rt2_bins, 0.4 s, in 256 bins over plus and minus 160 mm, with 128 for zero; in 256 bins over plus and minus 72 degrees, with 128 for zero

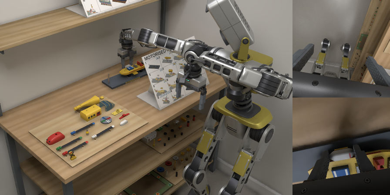R 42 -763 60, 0 0 -100, -100 7 0, 50. L 403 2 322, 0 0 -100, 0 -100 0, 110. Base. Camera 1505 817 1200, -61 -59 -54, -70 71 2

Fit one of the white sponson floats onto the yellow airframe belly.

0 128 128 119 128 128 127 162 128 128 128 128 128 128 0 128 128 128
